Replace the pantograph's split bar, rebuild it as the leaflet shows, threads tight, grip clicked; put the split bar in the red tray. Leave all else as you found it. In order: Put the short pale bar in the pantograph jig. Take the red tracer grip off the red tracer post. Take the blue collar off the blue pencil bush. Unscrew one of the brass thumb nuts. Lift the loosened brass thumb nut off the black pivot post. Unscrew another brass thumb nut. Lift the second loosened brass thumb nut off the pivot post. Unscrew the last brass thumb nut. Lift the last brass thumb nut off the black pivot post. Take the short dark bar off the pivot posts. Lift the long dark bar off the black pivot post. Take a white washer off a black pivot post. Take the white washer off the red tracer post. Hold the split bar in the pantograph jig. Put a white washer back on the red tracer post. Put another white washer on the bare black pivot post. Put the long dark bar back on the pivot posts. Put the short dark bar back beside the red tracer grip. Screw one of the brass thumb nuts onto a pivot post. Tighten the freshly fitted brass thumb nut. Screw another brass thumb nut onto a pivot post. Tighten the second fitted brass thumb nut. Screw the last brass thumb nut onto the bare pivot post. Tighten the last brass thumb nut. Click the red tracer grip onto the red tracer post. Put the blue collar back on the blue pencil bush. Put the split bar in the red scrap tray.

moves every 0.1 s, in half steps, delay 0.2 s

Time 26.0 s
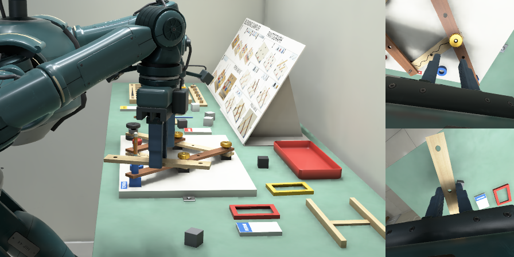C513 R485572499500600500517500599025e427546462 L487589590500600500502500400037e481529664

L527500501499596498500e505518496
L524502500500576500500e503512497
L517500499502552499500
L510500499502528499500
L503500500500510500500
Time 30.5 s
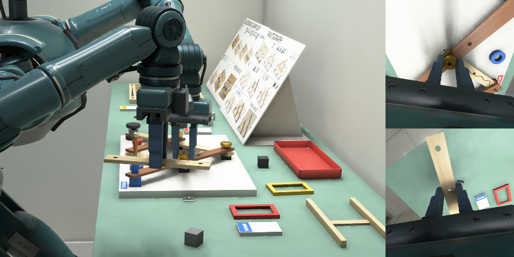C513 R485572499500600500517500599025e428546462 L495597590499600501402499518024e475512655

hold
hold
L500496500
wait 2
L500496500500546500510e503506503
L500496500500594500508
L500498500500612500500
L500502500500614500500e513528512
L500502500500614500500
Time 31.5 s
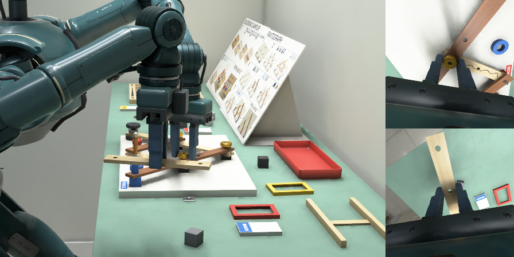C513 R485572499500600500517500599025e428547462 L495597590500600501413499550032e476514657

L498500501500616500500e509524511
L498500501500614500500
L500500500500614500500
L500502500500614500500e507520505
L500500500500614500500
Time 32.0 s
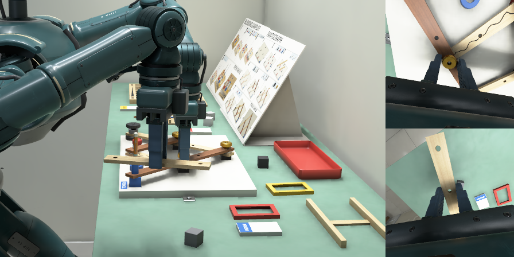C513 R485572499500600500517500599025e427546462 L495597590500600500503500600032e479521660

L500500500500614500500
L500500500500614500500e505520503
L500500500500614500500
L500500500500614500500e504516502
L500500500500616500500
